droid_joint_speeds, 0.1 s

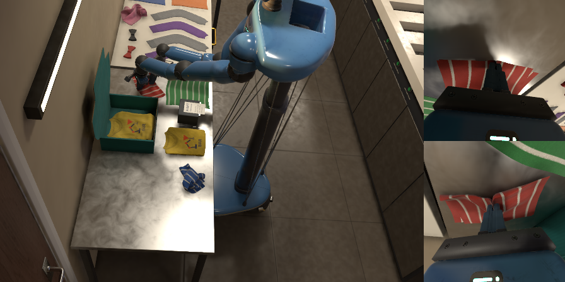R joints -6 15 81 10 -82 -38, 575 -126 36, 22 19 -96, -68 73 -1, 2. L joints -27 48 23 4 -61 -112, 629 -76 22, 13 -14 -98, 67 -72 19, 2. Torso joints 732. Base. Camera 53 1448 1653, 4 -62 -79, -96 -23 13

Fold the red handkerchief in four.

[-0.07, 0.00, 0.11, -0.16, -0.13, 0.08, 0.98, 0.06, -0.06, 0.31, 0.17, -0.33, -0.09, 0.98, 0.001, 0.000, 0.000, 0.00]
